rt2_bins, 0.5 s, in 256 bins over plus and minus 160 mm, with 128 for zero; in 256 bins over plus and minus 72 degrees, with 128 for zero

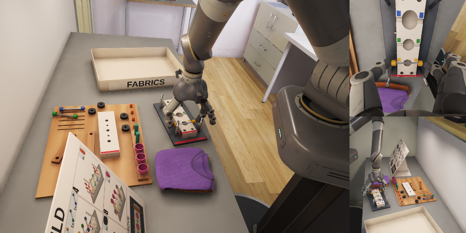R 409 -90 51, -4 -3 -100, -82 -57 5, 86, tips 0 -57 177, 30 100 175, 0 52 178, -30 96 176. Camera 367 574 588, 10 -77 -62, -96 -23 14

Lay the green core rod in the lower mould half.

0 128 128 153 128 128 128 89 128 126 127 128 139 120 128 129 128 128 141 118
